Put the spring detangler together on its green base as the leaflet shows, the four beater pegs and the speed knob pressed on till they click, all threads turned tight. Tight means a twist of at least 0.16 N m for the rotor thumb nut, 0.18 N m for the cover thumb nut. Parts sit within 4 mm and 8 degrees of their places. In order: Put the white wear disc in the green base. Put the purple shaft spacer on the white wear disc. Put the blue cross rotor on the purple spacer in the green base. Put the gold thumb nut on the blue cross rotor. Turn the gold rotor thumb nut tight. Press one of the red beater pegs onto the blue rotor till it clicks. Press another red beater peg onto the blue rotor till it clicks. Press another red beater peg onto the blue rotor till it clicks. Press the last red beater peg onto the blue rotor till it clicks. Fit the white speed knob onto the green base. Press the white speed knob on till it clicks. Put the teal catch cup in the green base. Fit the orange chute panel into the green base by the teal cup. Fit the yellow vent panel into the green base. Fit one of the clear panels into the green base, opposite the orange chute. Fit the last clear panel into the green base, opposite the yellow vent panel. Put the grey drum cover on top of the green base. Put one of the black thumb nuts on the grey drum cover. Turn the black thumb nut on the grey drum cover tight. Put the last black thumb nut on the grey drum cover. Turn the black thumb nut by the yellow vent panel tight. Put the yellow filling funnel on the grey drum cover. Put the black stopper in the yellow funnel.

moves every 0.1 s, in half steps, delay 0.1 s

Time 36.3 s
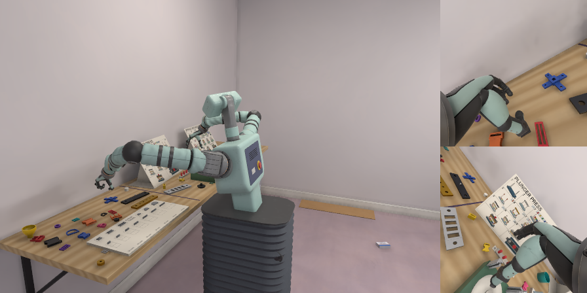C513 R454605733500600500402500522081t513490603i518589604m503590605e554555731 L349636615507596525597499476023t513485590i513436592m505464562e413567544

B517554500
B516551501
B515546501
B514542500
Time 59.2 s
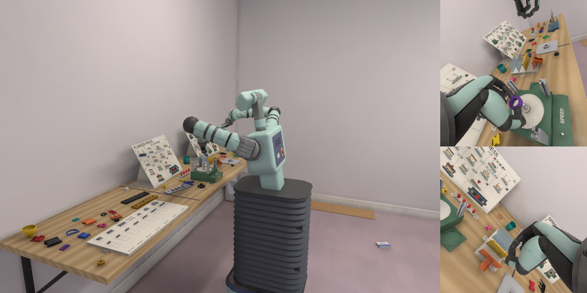C513 R502603808500600500407500538000t514533590i516542591m506537557e598556802 L475623746524597510537500407011t514478591i515445592m506463555e460556651

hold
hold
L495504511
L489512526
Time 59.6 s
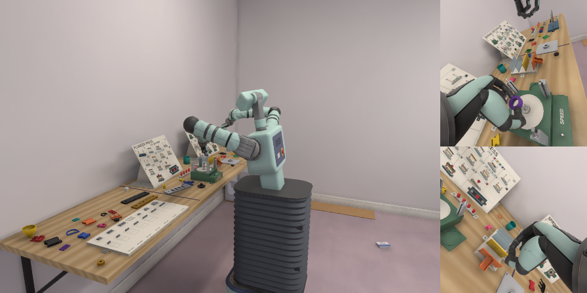C513 R502603808500600500407500538000t514533590i516542591m506537557e598556802 L475623747524597510537500407011t514478591i515445592m506463555e460556652

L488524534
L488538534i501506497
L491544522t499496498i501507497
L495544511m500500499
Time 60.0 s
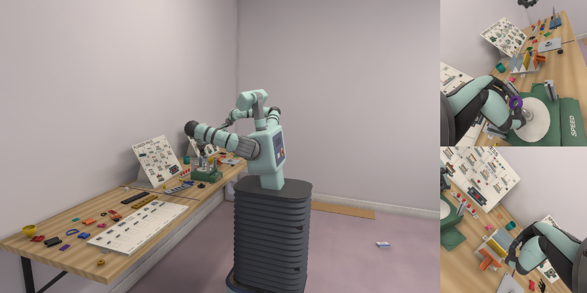C513 R502603808500600500407500538000t514533590i516542591m506537557e598556802 L472631754524597509537500407011t514478591i515445592m506463555e461562658

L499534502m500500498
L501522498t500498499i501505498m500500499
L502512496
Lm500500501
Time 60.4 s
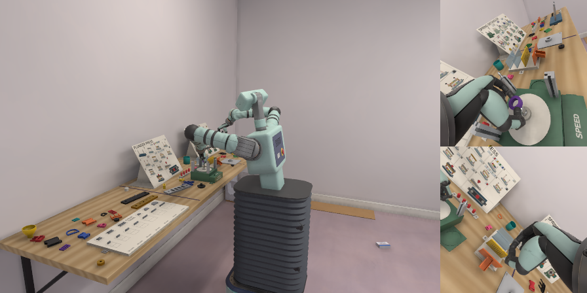C513 R502603808500600500407500538000t514533590i516542591m506537557e598556802 L471638755524597510537500407011t513478591i515445592m506463553e461568661

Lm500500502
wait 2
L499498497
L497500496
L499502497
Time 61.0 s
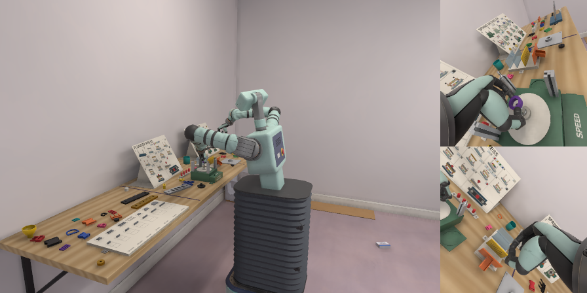C513 R502603808500600500407500538000t514533590i516542591m506537557e598556802 L471638755524597510537500407012t513478591i515445592m506463555e461569661

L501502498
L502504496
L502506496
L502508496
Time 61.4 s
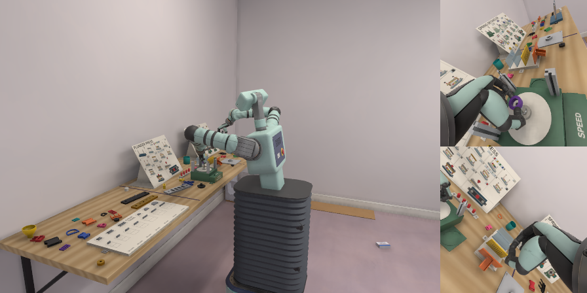C513 R502603808500600500407500538000t514533590i516542591m506537557e598556802 L471639755524597510537500407012t513478591i515445592m506463555e461569661

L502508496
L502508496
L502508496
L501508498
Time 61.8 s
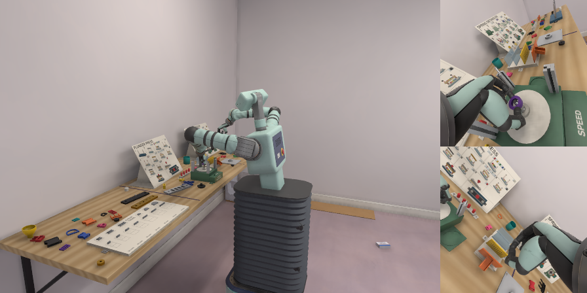C513 R502603808500600500407500538000t514533590i516542591m506537557e598556802 L471642755524597510537500407012t513478591i515445592m506463555e460572661

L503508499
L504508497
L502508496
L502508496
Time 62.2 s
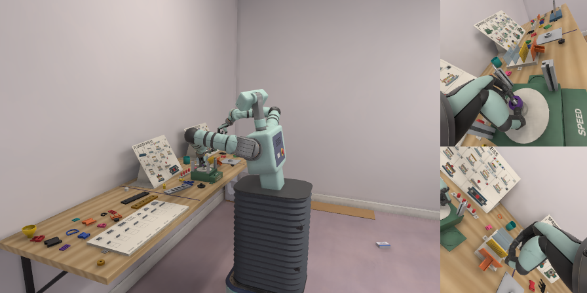C513 R502603808500600500407500538000t514533590i516542591m506537557e598556802 L471644755524597510537500407012t513478591i515446592m506463555e460573662

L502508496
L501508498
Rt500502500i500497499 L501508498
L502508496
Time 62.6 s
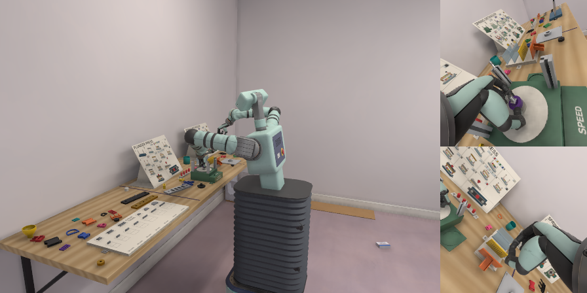C513 R502603808500600500407500538000t514533590i516542591m506537557e598556802 L471647756524597510537500407012t513478591i515446592m506463555e460575662

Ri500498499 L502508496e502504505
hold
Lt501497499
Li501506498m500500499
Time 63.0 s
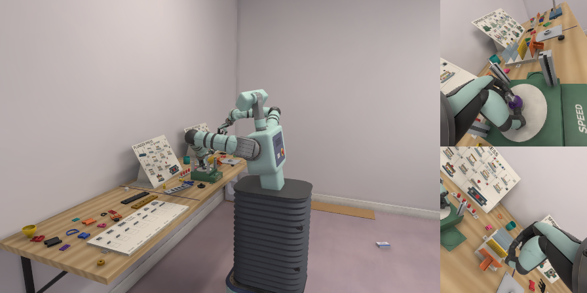C513 R502603808500600500407500538000t514533590i516542591m506537557e598556802 L471648755524597510537500407012t513478591i515445592m506463555e461575662

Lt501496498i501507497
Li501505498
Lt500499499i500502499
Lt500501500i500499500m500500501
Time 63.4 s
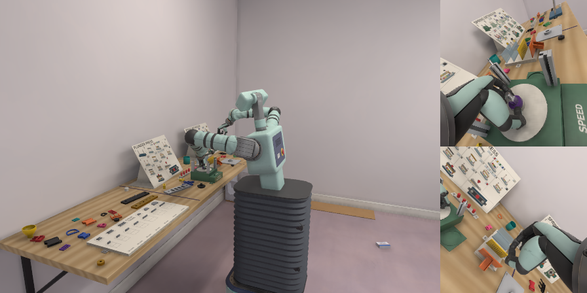C513 R502603808500600500407500538000t514533590i516542591m506537557e598556802 L471648755524597510537500407011t514478591i515445592m506463555e461575662

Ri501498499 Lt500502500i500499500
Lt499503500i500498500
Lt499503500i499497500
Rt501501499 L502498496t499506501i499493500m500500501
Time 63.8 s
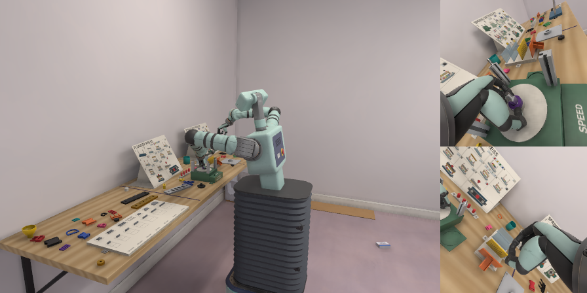C513 R502603808500600500407500538000t514533590i517542592m505537557e598556802 L471649755524597510537500407014t514480590i515444592m506463555e461575662

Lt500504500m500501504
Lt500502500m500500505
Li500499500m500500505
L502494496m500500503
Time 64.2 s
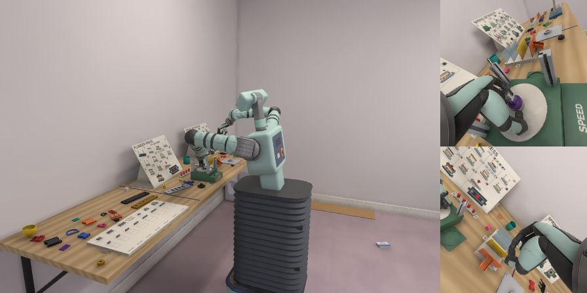C513 R502603808500600500407500538000t515533590i517542591m505537557e598556802 L471649755524597510537500407022t513484591i514437592m506463559e461575662

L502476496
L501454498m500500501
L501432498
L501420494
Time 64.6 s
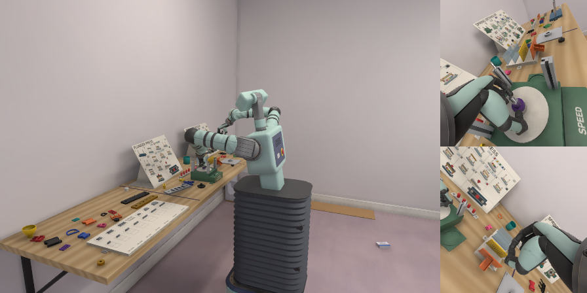C513 R502603808500600500407500538000t515533590i517542591m505537557e598556802 L471642755524597510537500407021t513484591i514438592m505463562e461570661

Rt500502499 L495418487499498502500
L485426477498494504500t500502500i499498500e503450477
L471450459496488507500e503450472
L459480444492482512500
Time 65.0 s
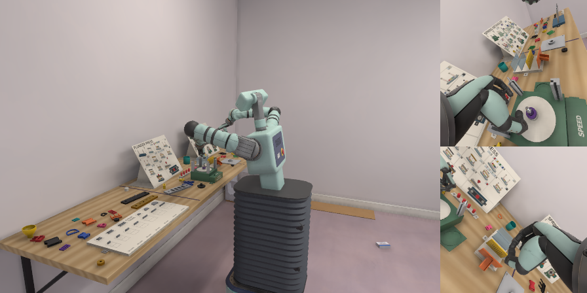C513 R502603808500600500407500538000t515533590i517542591m505537557e598556802 L469628753522597510539501408022t513484591i514437592m505463562e461561657

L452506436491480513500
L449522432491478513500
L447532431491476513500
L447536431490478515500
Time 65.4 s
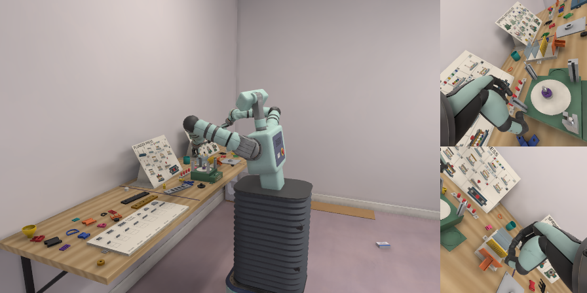C513 R502603808500600500407500538000t515533590i517542591m505537557e598556802 L457629738510599507555500416024t513486591i513436592m505463562e460554647

L454548439489480513500
L462560450491484509500
L474562467495490506500
L487560480496494504500
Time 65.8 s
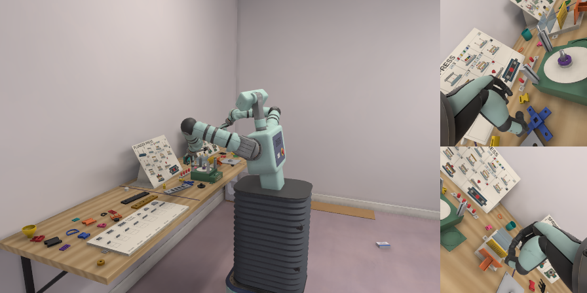C513 R502603808500600500407500538000t515533590i517542591m505537557e598556802 L448639727502600502565500424024t513486591i513436592m505463562e458558644

L496546489
L500532496
L504514497
L504502497
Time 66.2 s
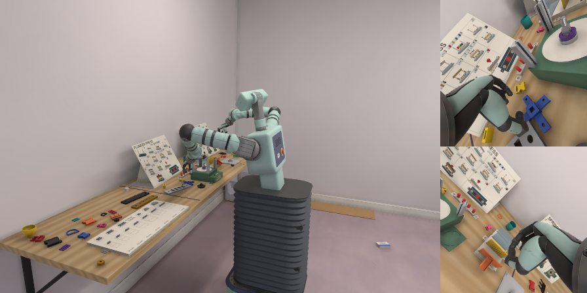C513 R502603808500600500407500538000t515533590i517542591m505537557e598556802 L445650725501600499567499425024t513486591i513436592m505463562e456565644

Le502498505
hold
hold
L501514498502498501500
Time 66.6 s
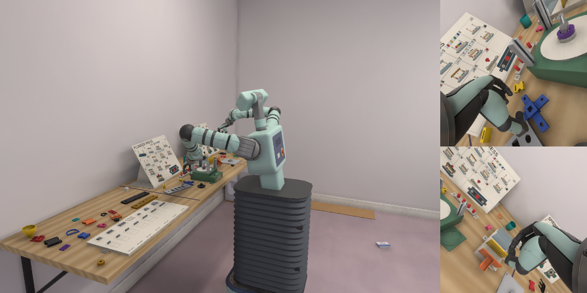C513 R502603808500600500407500538000t515533590i517542591m505537557e598556802 L446651725500600500567499425024t513486591i513436592m505463562e456565645

L502534496
L502546496
L501548498
L503540499
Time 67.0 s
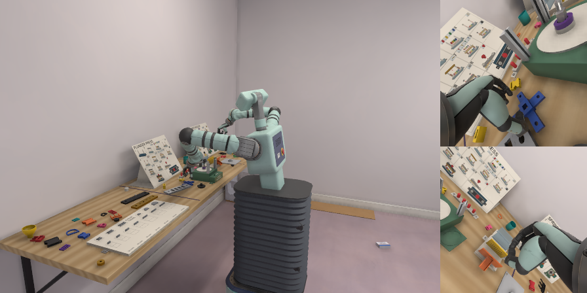C513 R502603808500600500407500538000t515533590i517542591m505537557e598556802 L446657725500600500567500426024t513486591i513436592m505463562e455571646

L504526497
L502512496
Ri500499499
hold
